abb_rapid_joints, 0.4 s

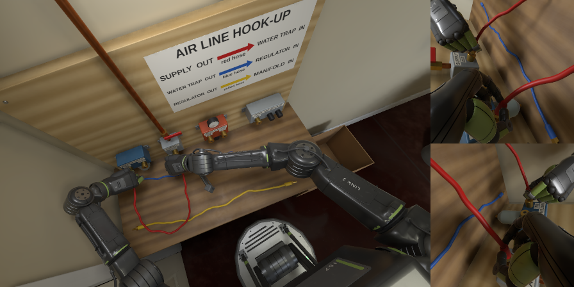R joints 78 -7 -84 57 52 -46 -23, 616 179 124, 61 -13 -78, 13 99 -6, 2, tips 18 35 105, 18 58 107, 6 45 63, -10 43 55, -22 42 51. L joints 67 34 -25 39 76 -89 -119, 646 372 129, 50 3 -86, 16 98 12, 3, tips 19 -34 107, 18 -59 109, 6 -45 62, -10 -43 56, -22 -42 51. Torso joints 454. Base. Camera 287 105 854, 40 -12 -91, -49 -86 -11
T_ROB_R: MoveAbsJ [78.1,-7.3,-84.1,57.3,51.8,-45.6,-22.9], vmax, fine, tool0;
T_ROB_R: g_MoveTo 1.9;
T_ROB_R: Set_thumb [17.6,34.7,105.3];
T_ROB_R: Set_index [18.3,58.5,107.5];
T_ROB_R: Set_middle [6.3,44.7,62.8];
T_ROB_R: Set_ring [-10.2,43.3,55.4];
T_ROB_R: Set_little [-21.9,41.5,50.7];
T_ROB_L: MoveAbsJ [67.0,33.9,-25.3,39.1,75.6,-89.3,-119.2], vmax, fine, tool0;
T_ROB_L: g_MoveTo 2.9;
T_ROB_L: Set_thumb [18.6,-34.0,106.6];
T_ROB_L: Set_index [18.2,-58.7,108.5];
T_ROB_L: Set_middle [6.3,-45.1,62.4];
T_ROB_L: Set_ring [-10.1,-42.8,55.6];
T_ROB_L: Set_little [-21.8,-42.1,50.9];
Set_torso [454.0];
Set_base [0.0,0.0,0.0];

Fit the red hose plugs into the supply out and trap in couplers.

T_ROB_R: MoveAbsJ [78.0,-6.7,-84.3,60.5,49.7,-47.2,-19.8], vmax, fine, tool0;
T_ROB_R: g_MoveTo 5.7;
T_ROB_R: Set_thumb [18.6,32.1,105.2];
T_ROB_R: Set_index [18.3,60.8,107.5];
T_ROB_R: Set_middle [6.3,44.6,63.0];
T_ROB_R: Set_ring [-10.4,43.6,54.9];
T_ROB_R: Set_little [-21.5,41.5,50.8];
T_ROB_L: MoveAbsJ [63.7,36.0,-24.2,44.9,76.6,-89.9,-116.8], vmax, fine, tool0;
T_ROB_L: g_MoveTo 8.4;
T_ROB_L: Set_thumb [18.6,-30.5,107.6];
T_ROB_L: Set_index [17.6,-61.6,108.5];
T_ROB_L: Set_middle [6.3,-44.4,62.6];
T_ROB_L: Set_ring [-10.3,-43.1,55.2];
T_ROB_L: Set_little [-21.3,-41.6,51.5];
